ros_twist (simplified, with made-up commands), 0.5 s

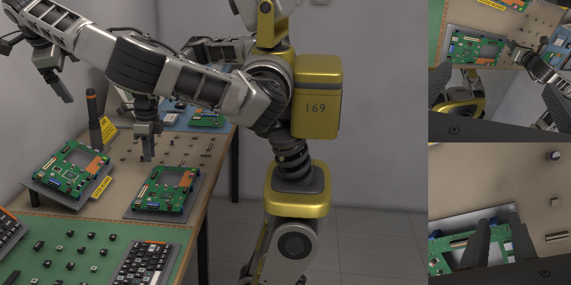R 404 -110 914, 0 0 -100, -1 -100 0, 24. L 474 180 1243, -9 -54 -83, 16 -83 53, 110. Base. Camera -37 1197 1569, 17 -90 -41, -98 -18 -2

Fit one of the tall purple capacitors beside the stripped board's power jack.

right_twist: {linear: {x: 0.093, y: -0.144, z: -0.034}, angular: {x: 0.00, y: 0.00, z: 0.03}}
right_gripper: {position: 0.024}
left_twist: {linear: {x: 0.000, y: 0.000, z: 0.000}, angular: {x: 0.00, y: 0.00, z: 0.00}}
left_gripper: {position: 0.110}
cmd_vel: {linear: {x: 0.000, y: 0.000}, angular: {z: 0.000}}
